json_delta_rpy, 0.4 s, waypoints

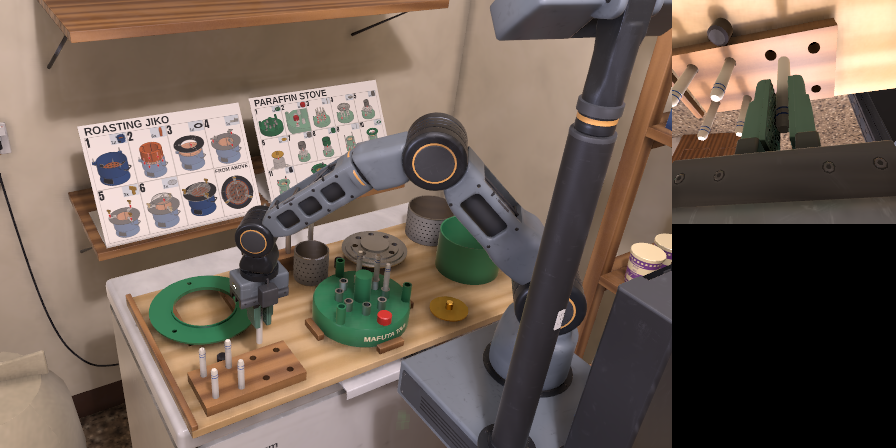R 387 376 133, 0 0 -100, -1 -100 0, 11. Base. Camera -493 789 925, 72 -47 -52, -52 -85 5

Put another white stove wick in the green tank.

{"arm": {"position": {"x": 46.4, "y": -151.7, "z": 33.7}, "grip": 0.08}}
